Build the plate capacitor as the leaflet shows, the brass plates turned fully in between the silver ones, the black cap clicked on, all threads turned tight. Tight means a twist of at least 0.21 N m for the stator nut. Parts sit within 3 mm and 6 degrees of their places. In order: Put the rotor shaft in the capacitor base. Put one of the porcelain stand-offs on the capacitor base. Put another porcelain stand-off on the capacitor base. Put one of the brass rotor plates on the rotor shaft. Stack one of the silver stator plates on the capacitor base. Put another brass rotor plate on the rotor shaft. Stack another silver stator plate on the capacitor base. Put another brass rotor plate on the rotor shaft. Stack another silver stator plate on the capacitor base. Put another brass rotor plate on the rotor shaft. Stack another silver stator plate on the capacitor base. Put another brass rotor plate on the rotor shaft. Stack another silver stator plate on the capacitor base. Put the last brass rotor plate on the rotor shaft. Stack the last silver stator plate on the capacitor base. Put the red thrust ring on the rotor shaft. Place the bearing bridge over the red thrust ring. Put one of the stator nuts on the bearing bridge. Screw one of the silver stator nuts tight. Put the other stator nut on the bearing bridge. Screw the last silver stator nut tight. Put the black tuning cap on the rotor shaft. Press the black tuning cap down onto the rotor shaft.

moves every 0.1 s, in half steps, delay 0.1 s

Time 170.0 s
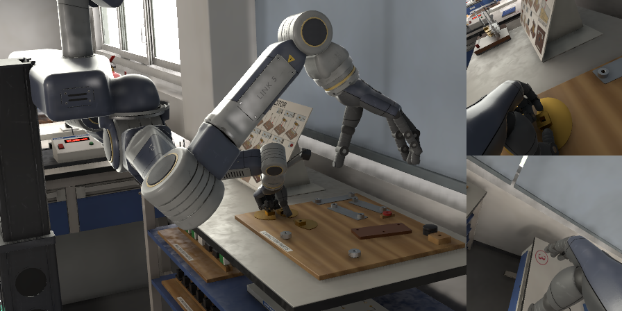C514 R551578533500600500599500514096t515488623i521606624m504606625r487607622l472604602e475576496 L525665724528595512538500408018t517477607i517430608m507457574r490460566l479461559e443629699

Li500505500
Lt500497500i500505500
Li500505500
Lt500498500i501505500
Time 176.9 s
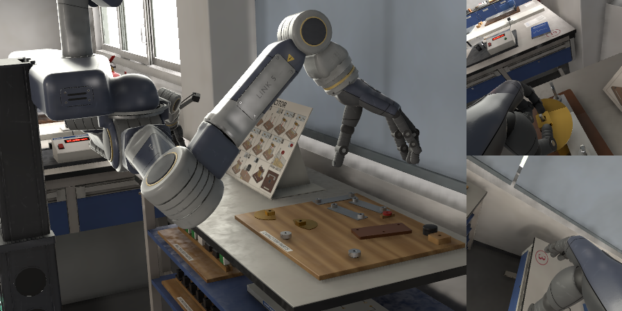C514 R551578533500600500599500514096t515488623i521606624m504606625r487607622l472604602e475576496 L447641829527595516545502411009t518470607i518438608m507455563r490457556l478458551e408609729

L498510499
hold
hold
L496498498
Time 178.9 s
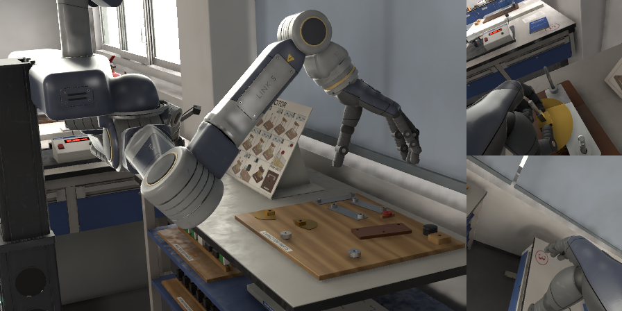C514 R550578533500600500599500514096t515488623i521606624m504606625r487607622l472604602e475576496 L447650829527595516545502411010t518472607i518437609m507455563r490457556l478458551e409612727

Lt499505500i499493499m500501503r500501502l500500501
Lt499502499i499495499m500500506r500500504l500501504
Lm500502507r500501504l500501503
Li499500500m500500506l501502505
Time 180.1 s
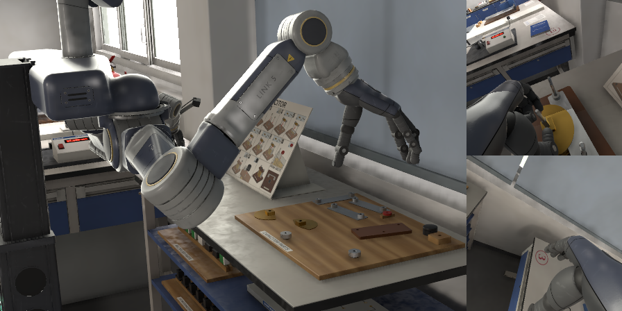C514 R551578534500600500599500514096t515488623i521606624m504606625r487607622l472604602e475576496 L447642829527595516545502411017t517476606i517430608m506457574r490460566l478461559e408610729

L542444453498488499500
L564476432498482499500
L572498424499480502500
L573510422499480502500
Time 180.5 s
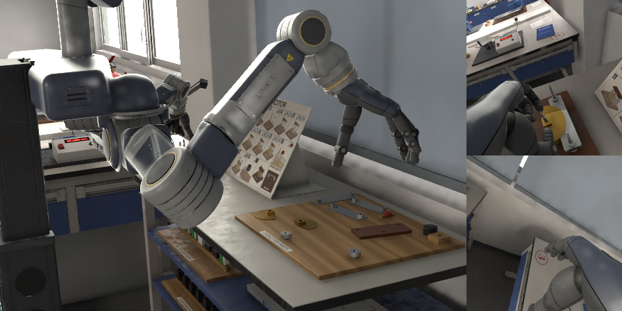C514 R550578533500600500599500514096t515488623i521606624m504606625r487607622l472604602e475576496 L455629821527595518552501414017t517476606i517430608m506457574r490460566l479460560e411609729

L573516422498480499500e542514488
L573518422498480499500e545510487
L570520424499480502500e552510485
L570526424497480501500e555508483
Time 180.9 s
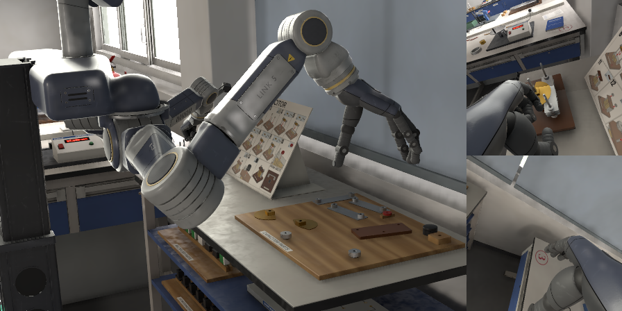C514 R551578533500600500599500514096t515488623i521606624m504606625r487607622l472604602e475576496 L471631804524595521564501423017t517476606i517430608m506457574r490460566l479460560e419613726

L571528426498480499500
L570530428500482500500
L566534428500482500500
L566536428498482499500
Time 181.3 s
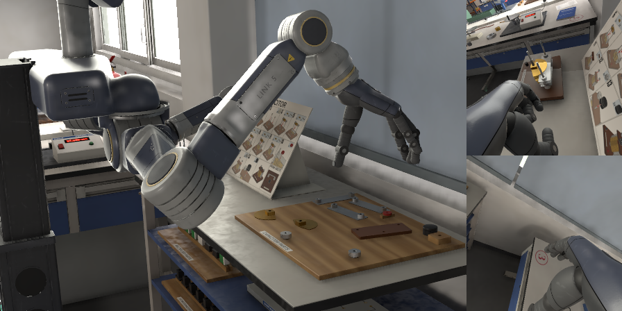C514 R551578533500600500599500514096t515488623i521606624m504606625r487607622l472604602e475576496 L487637788520595524575501434017t517476606i517430608m506457574r490460566l479460560e432615721

L565538430498480499500
L564542432498480499500
L562546433500480500500
L550550445500484500500
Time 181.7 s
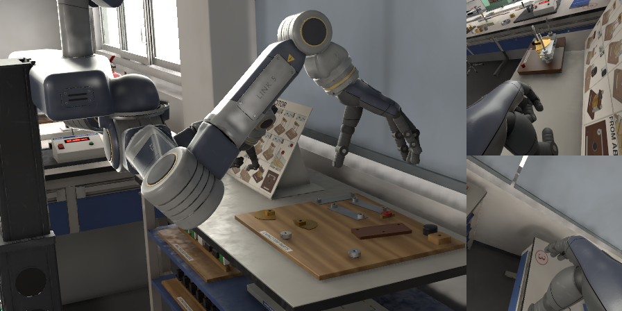C514 R551578533500600500599500514096t515488623i521606624m504606625r487607622l472604602e475576496 L502646772517595526584500446017t517476606i517430608m506457574r490460566l479460560e446614714

L531550463
L514540482
L502518494
hold
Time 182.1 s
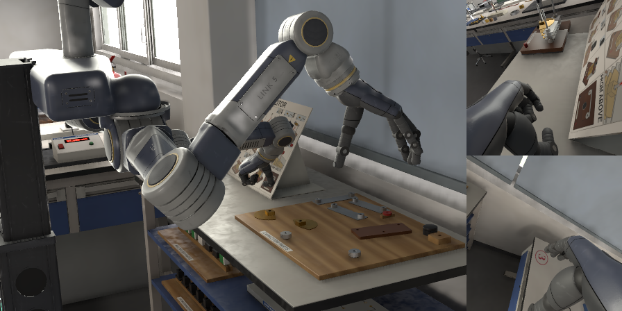C514 R551578533500600500599500514096t515488623i521606624m504606625r487607622l472604602e475576496 L510657764514595528588501452017t517476606i517430608m506457574r490460566l479460560e454613707

hold
L497500501
hold
B501499496
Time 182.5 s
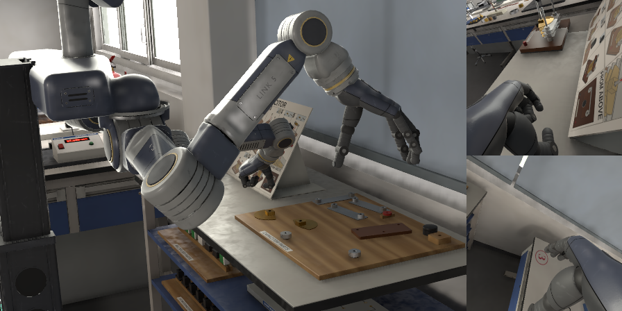C514 R551578533500600500599500514096t515488623i521606624m504606625r487607622l472604602e475576496 L510657764515595527588500452017t517476606i517430608m506457574r490460566l479460560e454613707

B503496484
B505493468
B508489453
B510486442
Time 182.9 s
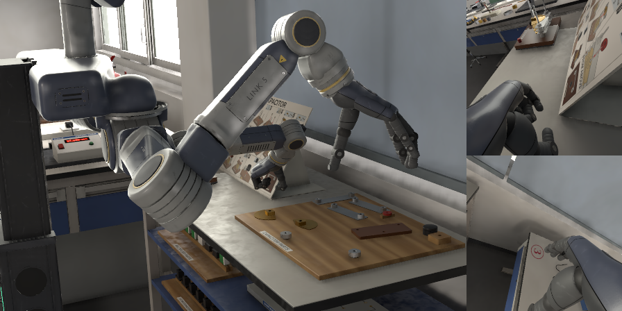C514 R547578523500600500600500508096t515488623i521606624m504606625r487607622l472604602e471576492 L522657756517595526584500446017t517476606i517430608m506457574r490460566l479460560e460613704

B511484435
B511484433
B511485435
B509487442
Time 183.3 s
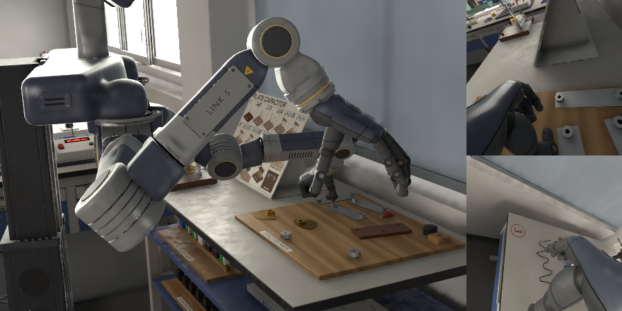C514 R536578492500600500599500488096t515488623i521606624m504606625r487607622l472604602e455576478 L557657725521595523572500431017t517476606i517430608m506457574r490460566l479460560e485613688

B508489453
B506492467
B503496483
hold
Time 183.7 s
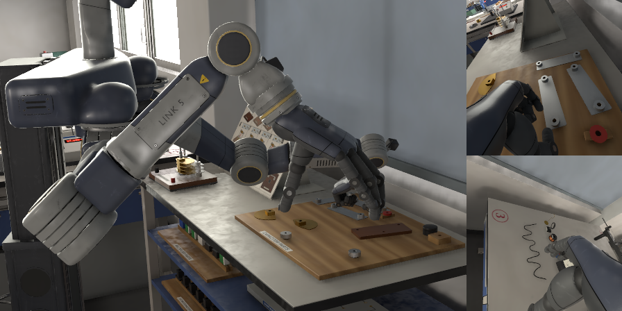C514 R524578474500600500597500475096t515488623i521606624m504606625r487607622l472604602e440576469 L575657703524595520563501422017t517476606i517430608m506457574r490460566l479460560e501613673

hold
hold
hold
hold
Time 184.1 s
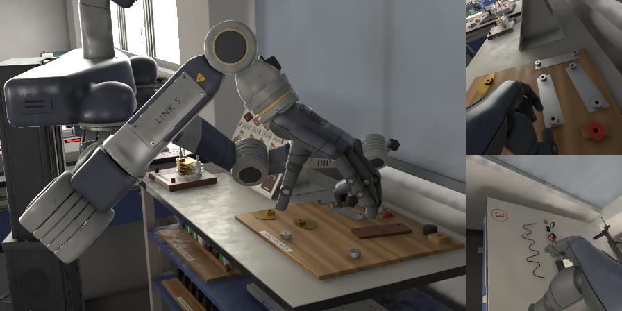C514 R524578475500600500597500475096t515488623i521606624m504606625r487607622l472604602e439576469 L575657703524595520562500422017t517476606i517430608m506457574r490460566l479460560e502613672

L503512512
L507526525500498500500
L505532519
L502532510
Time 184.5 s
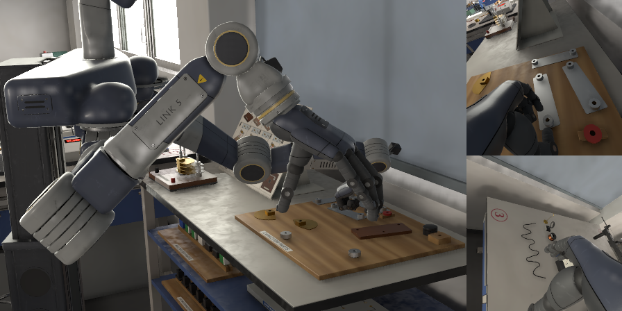C514 R524578474500600500597500475096t515488623i521606624m504606625r487607622l472604602e440576469 L576661706524595520563501422017t517476606i517430608m506457574r490460566l479460560e503612672

R497498503 L498520504
hold
hold
hold
hold
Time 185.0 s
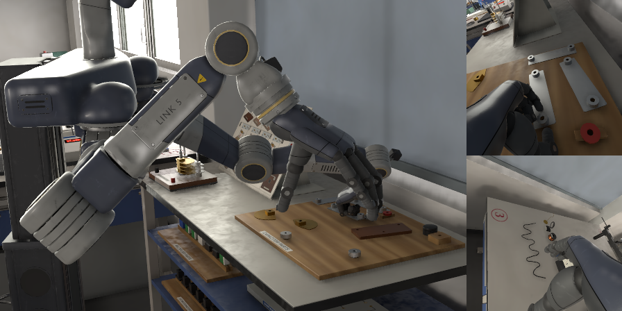C514 R524578475500600500597500475096t515488623i521606624m504606625r487607622l472604602e440576469 L577665707524595520563500422017t517476606i517430608m506457574r490460566l479460560e504611670

hold
L497500503
hold
hold
L497500503
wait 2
Lt500495500i501505500
hold
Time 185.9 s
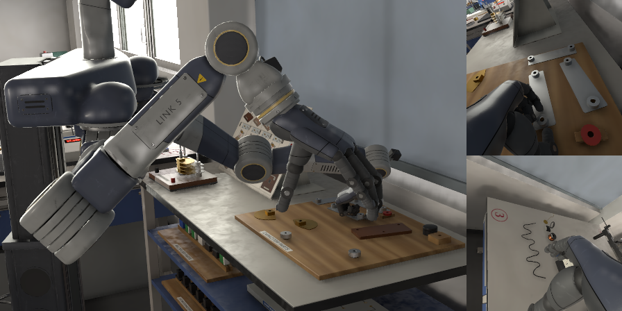C514 R524578475500600500597500475096t515488623i521606624m504606625r487607622l472604602e440576469 L576665707524595520563500422017t517476606i517431608m506457574r490460566l479460560e504611671

Li501505500
Lt500498500i500505500
Li500505500
Lt500498500i500505500
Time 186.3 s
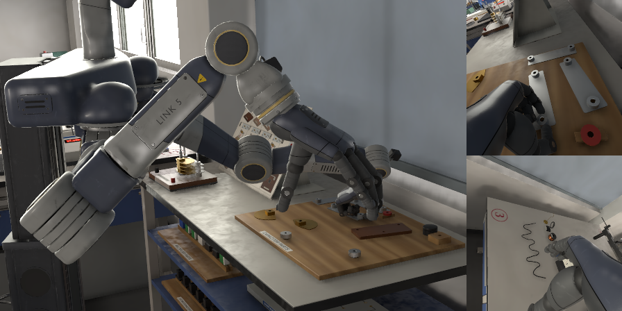C514 R524578475500600500597500475096t515488623i521606624m504606625r487607622l472604602e440576469 L576665707524595520563500422008t517470606i518438608m506457574r490460566l479460560e504611671

Lt500497500i501505500
Lt500500499i500501499
Lt501497498i501503498m500500499r500500499l500500499
Lt501494497i501506496m500500497r500500497l500500497
Lt500493497i501507496
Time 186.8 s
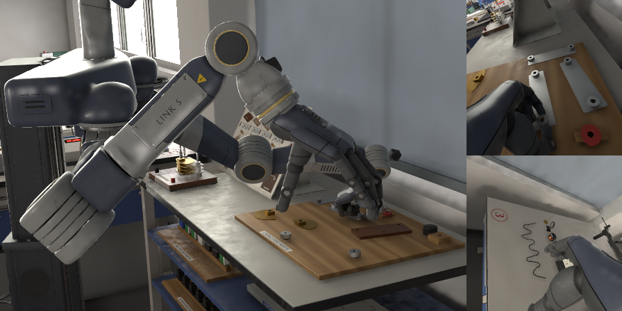C514 R524578475500600500597500475096t515488623i521606624m504606625r487607622l472604602e440576469 L576665707524595520563500422006t518470606i518440608m506457573r490460566l479460559e504611671

Li501508496m500500497r500500497l501500497
Lt500495497i501507497m500500497r500500497l501499498
Lt500497498i501505498m500500497r500500497l501499498
Lm500500497r500500497l500500498
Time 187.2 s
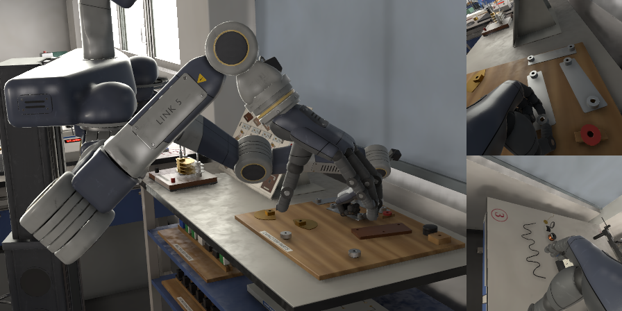C514 R524578475500600500597500475096t515488623i521606624m504606625r487607622l472604602e440576469 L576665707524595520563500422006t518469607i518439608m506456569r490460562l479460555e504611671

Lm500500497l500500498
Lr500499498
L497482501
L497452501
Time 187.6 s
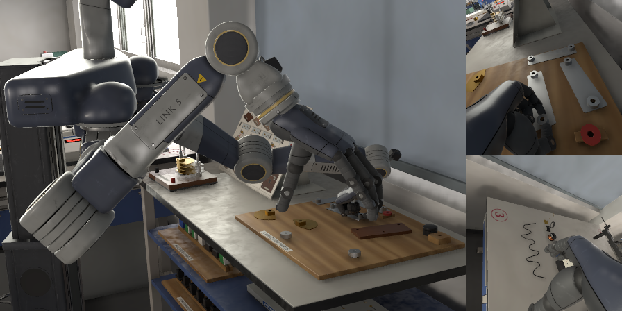C514 R524578475500600500597500475096t515488623i521606624m504606625r487607622l472604602e440576469 L576664707524595520563500422006t518469607i518439608m506456566r490460559l479460553e504611671

L497422501
L497400503m500499500r499499499
L497390503
R497498501 L497388501t500496498i501506497m500499499l500499499
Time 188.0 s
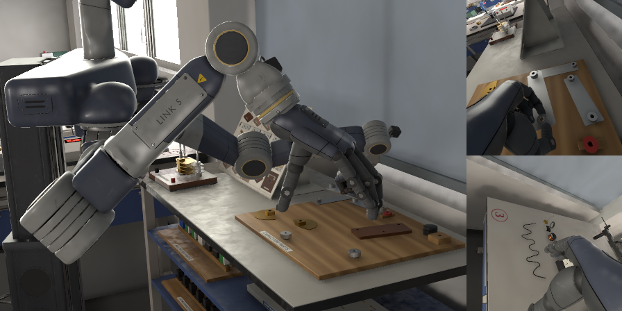C514 R524578475500600500597500475096t515488623i521606624m504606625r487607622l472604602e440576469 L576646707524595520563500422006t518469607i518439608m506456566r490459558l479460553e503609674

L497398501t499495497i501507497m500499498r500499498
L499416502t500494497i502508496l500499498
L499444502t500495497i501507497m500500498
L498474499t500497498i501505498m500500499r500499499
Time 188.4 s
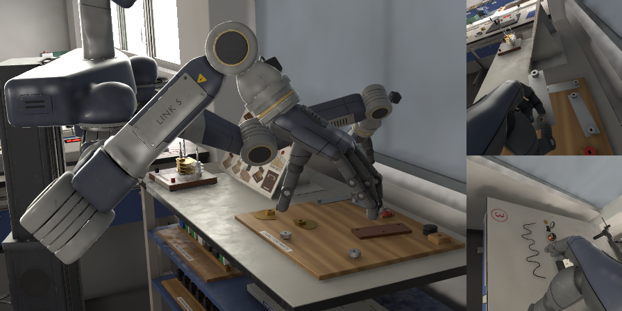C514 R524578475500600500597500475096t515488623i521606624m504606625r487607622l472604602e440576469 L576626707524595520563500422007t518469607i519439608m506455564r490458557l478458551e506602676

Lm500500501r500499500l500500501
L497500501r500500501
Lm500501502l501501501
B498501504
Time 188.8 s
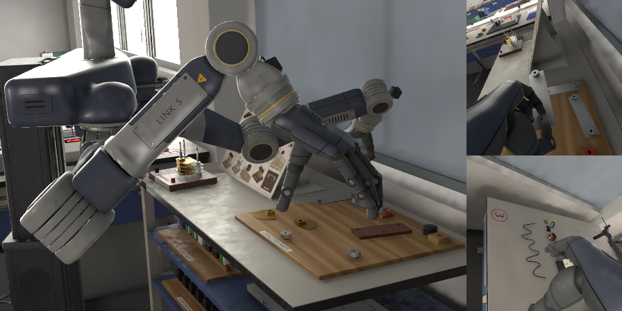C514 R524578475500600500597500475096t515488623i521606624m504606625r487607622l472604602e440576469 L576625707524595520563500422007t518469607i518439608m506455564r490458557l478458552e507600676

B492506516
B484511532
L492500509498500499500 B476516546
B471519558
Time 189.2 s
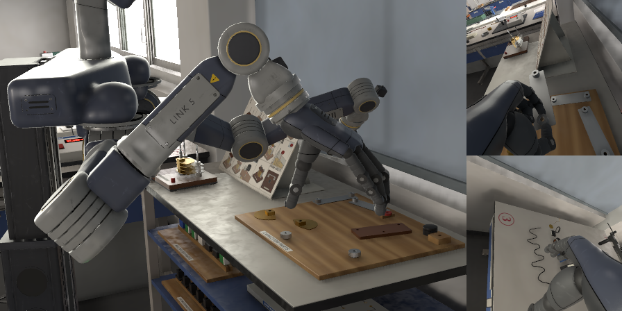C514 R528579484500600501598500482096t515488623i521606624m504606625r487607622l472604602e442576472 L565625719522595522568501427006t518469607i518439608m506456565r490458557l479459552e499600683

B467522565
B466522567
B467521564
B471518557
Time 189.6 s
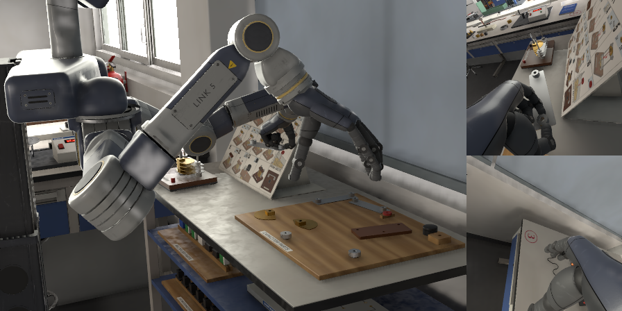C514 R532578517500600500600500501096t515488623i521606624m504606625r487607622l472604602e451576487 L522625755518595525581500442006t518469607i518439608m506456565r490458557l479459552e467600704

B477515546
B485510531
B493505515
hold
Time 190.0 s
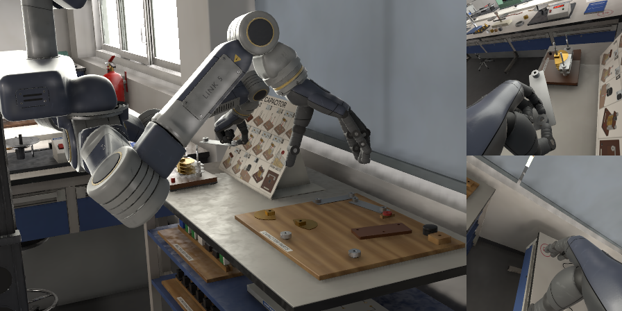C514 R531577536500600500599500513096t515488623i521606624m504606625r487607622l472604602e456576498 L492625771515595527588500452006t518469607i518439608m506456565r490458557l479459552e441600715

hold
hold
hold
hold
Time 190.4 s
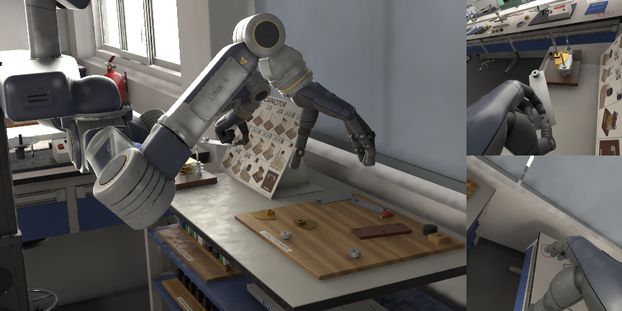C514 R533578536500600500599500514096t515488623i521606624m504606625r487607622l472604602e456576499 L494625770515595527588500452006t518469607i518439608m506456565r490458557l479459552e440600716

hold
hold
hold
hold
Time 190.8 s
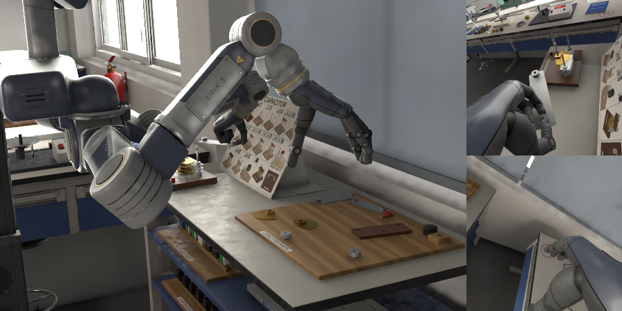C514 R532578536500600500599500514096t515488623i521606624m504606625r487607622l472604602e456576499 L493625771515595527588500452006t518469607i518439608m506456565r490458557l479459552e440600716

L480498526500506500500
L461498555500514500500
L447500577501518498500
L442500588501522498500
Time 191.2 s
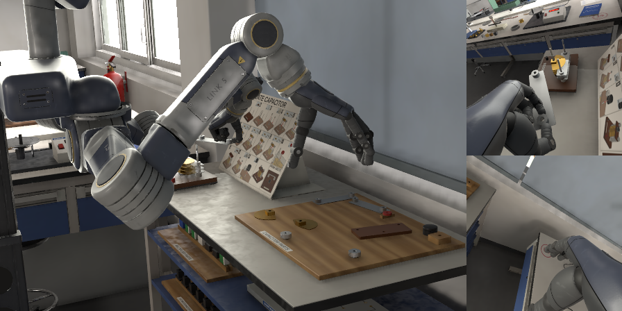C514 R532578536500600500599500514096t515488623i521606624m504606625r487607622l472604602e456576499 L488625778516595526584500446006t518469607i518439608m506456565r490458557l479459552e437601719

L440500594503524499500
L441500592503524499500
L439498591503524499500t501496498i501506497m500499499e445498531
L439498591503524499500t501495497i501507496r500499499l500499499e448492530
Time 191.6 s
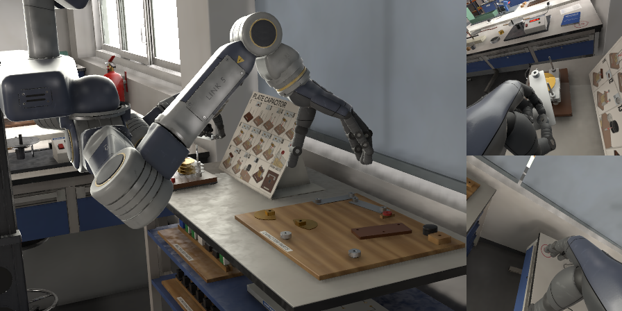C514 R532578536500600500599500514096t515488623i521606624m504606625r487607622l472604602e456576499 L476625799521595523573500432006t518469607i518439608m506456565r490458557l479459552e425604726

L441504592503526499500i501508496m500499498
L446512585501528498500t500493496
L458528562501518498500i502509496
L473538536r500500499
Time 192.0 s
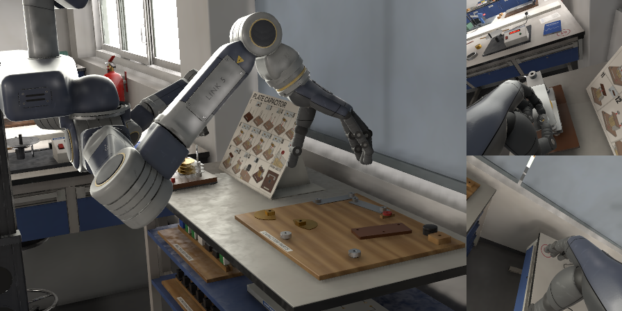C514 R532578536500600500599500514096t515488623i521606624m504606625r487607622l472604602e456576499 L464627818526595519559500419007t518469607i518439608m506455563r490457557l478458551e414602731

L489528515i501509495
Lt500492496i500509495
hold
hold
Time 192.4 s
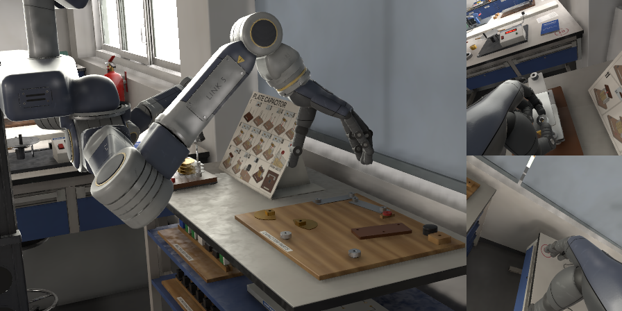C514 R532578536500600500599500514096t515488623i521606624m504606625r487607622l472604602e456576499 L462632821526594519558500419006t518468606i518440608m506455563r490457556l478458551e413603732

hold
hold
L498500499499504502500
L500502500498508504500
L498502499498506504500
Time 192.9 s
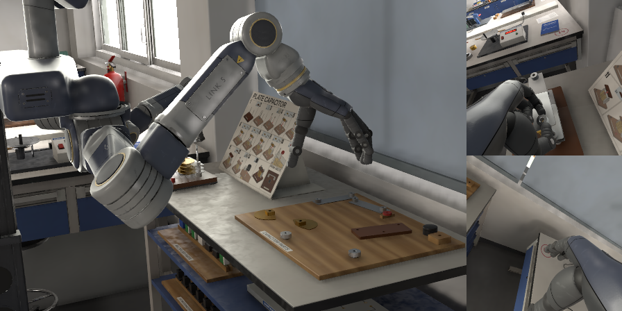C514 R532578536500600500599500514096t515488623i521606624m504606625r487607622l472604602e456576499 L462632821526595519557501418005t518468606i518440608m506455563r490457556l478458551e413603732

L498502499498506504500
L498502499498504504500
L498502499
L498504499499502502500
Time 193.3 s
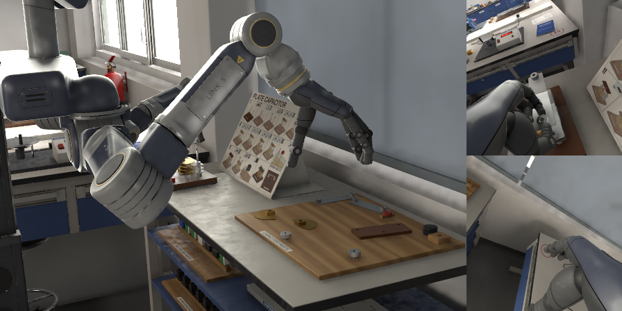C514 R532578536500600500599500514096t515488623i521606624m504606625r487607622l472604602e456576499 L462633821524596517554501416005t518468606i518440609m506455563r490457556l478458551e413603732

L496508498
L498510499
L498512499
hold
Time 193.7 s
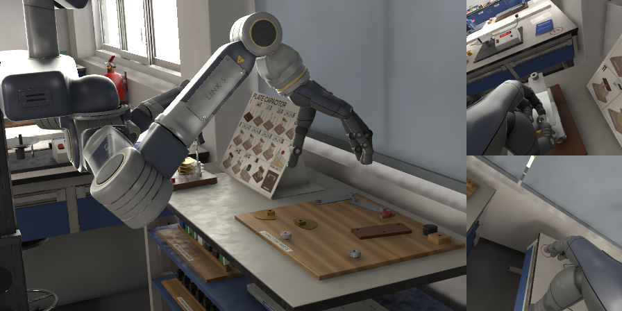C514 R532578536500600500599500514096t515488623i521606624m504606625r487607622l472604602e456576499 L462635821523596516553501415005t518468606i518440609m506455563r490457556l478458551e413603732

hold
hold
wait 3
L499496497
hold
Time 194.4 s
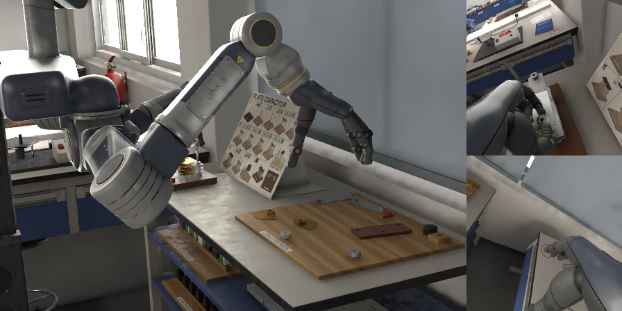C514 R532578536500600500599500514096t515488623i521606624m504606625r487607622l472604602e456576499 L462636821523596516553501415005t518468606i518440609m506455563r490457556l478458551e413603731

hold
hold
L498508499t500493497i502510495
L499518497501500503500
L499530497502500505500
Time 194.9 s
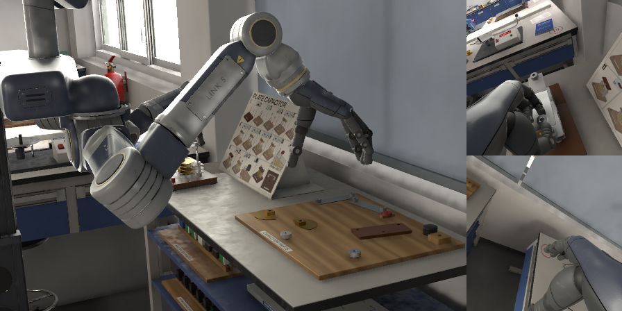C514 R532578536500600500599500514096t515488623i521606624m504606625r487607622l472604602e456576499 L462636821523596516553501415005t518468607i518440609m506455563r490457556l478458551e413603731

L499536497
L499538497502500501500
L499538497
L499530497
